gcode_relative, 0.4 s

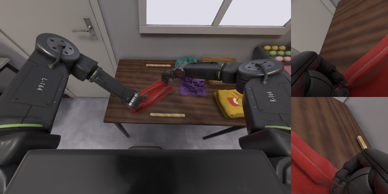R 615 -143 799, 0 0 -100, 79 61 0, 0, tips 14 34 103, 17 46 105, 4 44 104, -10 41 103, -23 43 92. L 432 102 799, 1 0 -100, -81 -59 -1, 0, tips 13 -35 103, 18 -46 105, 3 -46 105, -11 -41 103, -23 -42 92. Base. Head 0 58. Camera 124 -1 1362, 53 0 -85, 0 -100 0

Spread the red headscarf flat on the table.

T1 G91 G1 X-9.7 Y-7.8 Z40.2 A0.1 B0.4 C0.0 S0.0
T2 G91 G1 X-9.5 Y-7.4 Z40.0 A-0.1 B0.2 C-1.6 S0.0
